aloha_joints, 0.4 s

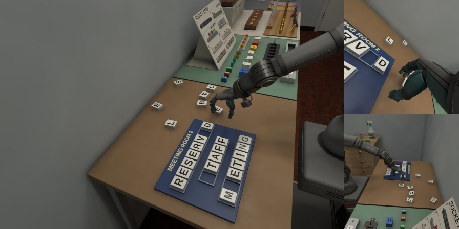R joints -12 2 4 121 -37 29 56, 474 86 54, 0 0 -100, 98 -20 0, 51, tips 13 8 105, 18 71 105, 3 71 105. Torso joints 380. Base. Camera 361 676 556, 36 -67 -65, -90 -43 -6
[-0.217, 0.031, 0.078, 2.110, -0.638, 0.502, 0.983, 0.63, 0.013, 0.008, 0.105, 0.018, 0.071, 0.105, 0.003, 0.071, 0.105, 0.380, 0.000, 0.000, 0.000]

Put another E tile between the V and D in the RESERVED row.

[-0.115, 0.124, 0.008, 2.039, -0.570, 0.431, 0.838, 0.64, 0.013, 0.007, 0.105, 0.018, 0.072, 0.105, 0.003, 0.071, 0.105, 0.380, 0.000, 0.000, 0.000]
